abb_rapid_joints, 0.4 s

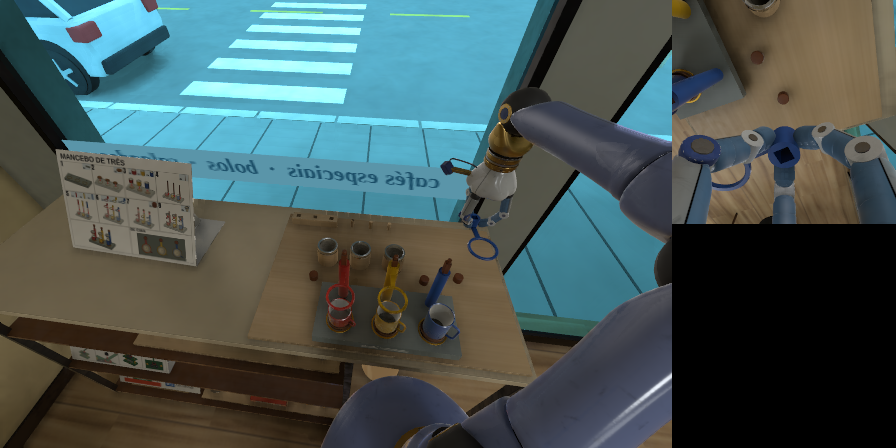R joints -121 -37 -105 86 -37 84 66, 518 -94 240, 0 -1 -100, 65 -76 1, 18, tips 0 -17 145, 15 9 145, -15 9 145. Torso joints 572. Base. Camera 20 161 698, 69 9 -72, 12 -99 0
MoveAbsJ [-121.1,-36.9,-105.4,86.0,-36.5,84.0,66.1], vmax, fine, tool0;
g_MoveTo 18.3;
Set_thumb [0.0,-16.8,145.1];
Set_index [15.1,8.7,145.0];
Set_middle [-14.7,8.9,144.9];
Set_torso [572.3];
Set_base [0.0,0.0,0.0];

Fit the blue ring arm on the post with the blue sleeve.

MoveAbsJ [-101.2,-22.4,-89.6,101.3,-22.9,80.1,72.0], vmax, fine, tool0;
g_MoveTo 3.5;
Set_thumb [0.0,3.2,134.1];
Set_index [-9.9,-5.3,128.0];
Set_middle [10.2,-5.2,127.9];
Set_base [0.0,-0.1,0.0];
